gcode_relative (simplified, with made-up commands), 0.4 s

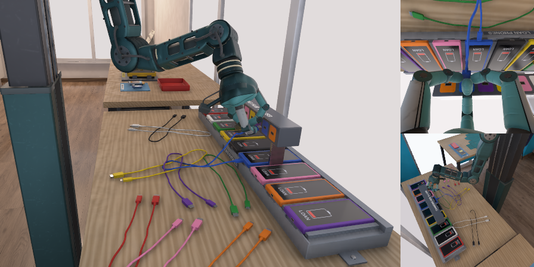R 424 -269 149, 51 -2 -86, 48 83 27, 10, tips 0 -18 138, 14 8 136, 5 -3 124. Base. Camera 61 -925 412, 29 89 -36, 95 -30 4

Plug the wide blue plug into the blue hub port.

G91 G1 X-1.3 Y-0.5 Z10.3 A0.3 B1.7 C0.0 S0.0
M100 (thumb) 0.0 -4.1 4.2
M100 (index) 5.8 3.9 6.9
M100 (middle) -3.1 1.6 1.0
